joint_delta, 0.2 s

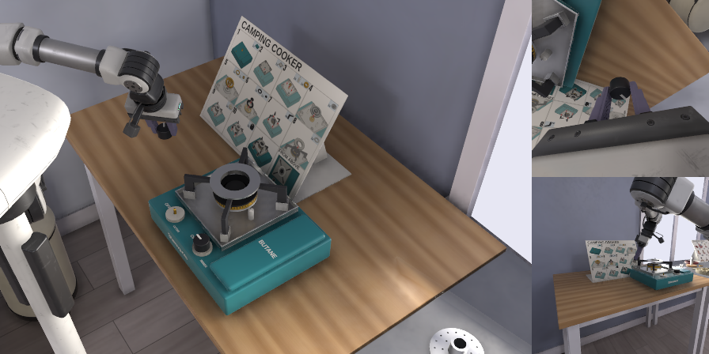R joints -54 109 79 135 91 85 -95, 628 -83 187, 35 7 -93, -19 98 0, 33. Torso joints 599. Base. Camera -296 -705 1089, 66 27 -70, 37 -93 -1

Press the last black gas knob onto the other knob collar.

R578500482538467569300467 T501 B500500500
